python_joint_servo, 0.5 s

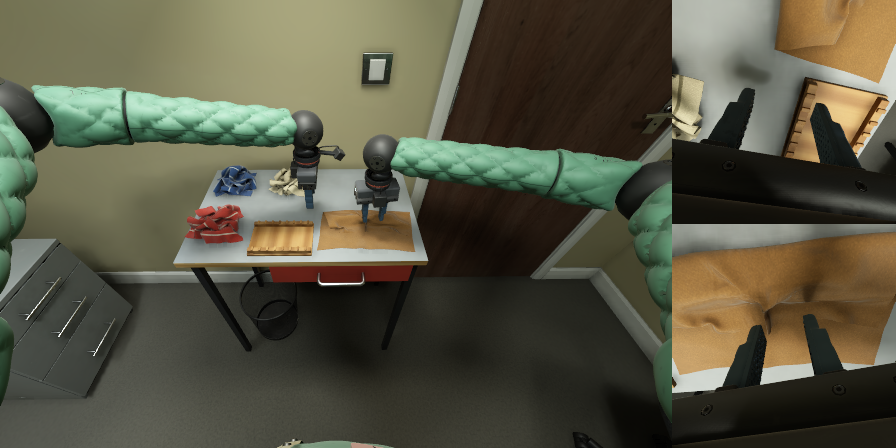R joints 78 40 -90 110 78 -85 63, 711 -107 853, 0 0 -100, 13 -99 0, 37. L joints 94 34 -106 103 89 -76 -21, 756 74 889, 0 0 -100, -100 0 0, 55. Torso joints 658. Base. Head 0 46. Camera 146 0 1417, 69 0 -73, 0 -100 0
right.servo_j([1.354, 0.701, -1.571, 1.918, 1.357, -1.491, 1.095])
right.gripper.move(0.037)
left.servo_j([1.641, 0.588, -1.855, 1.806, 1.561, -1.318, -0.358])
left.gripper.move(0.055)
torso.move(0.658)
base.move(0.000, 0.000, 0.000)
head.move(0.000, 0.800)

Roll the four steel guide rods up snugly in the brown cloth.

right.servo_j([1.365, 0.734, -1.583, 1.929, 1.367, -1.479, 0.755])
left.servo_j([1.630, 0.565, -1.854, 1.811, 1.552, -1.316, -0.329])
left.gripper.move(0.049)
